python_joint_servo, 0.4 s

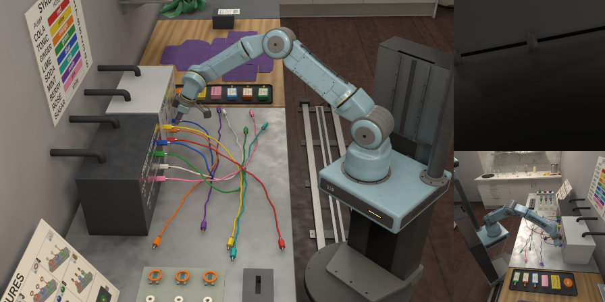R joints 76 52 23 76 -29 36 -15, 392 -616 65, 30 -30 -91, -71 -71 1, 14. Torso joints 516. Base. Camera 1356 788 1128, -53 -62 -58, -74 67 -3
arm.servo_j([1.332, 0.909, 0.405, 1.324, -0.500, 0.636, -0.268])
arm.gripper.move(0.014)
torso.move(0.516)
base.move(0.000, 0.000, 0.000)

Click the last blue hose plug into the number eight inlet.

arm.servo_j([1.336, 0.906, 0.411, 1.330, -0.500, 0.636, -0.277])
arm.gripper.move(0.029)
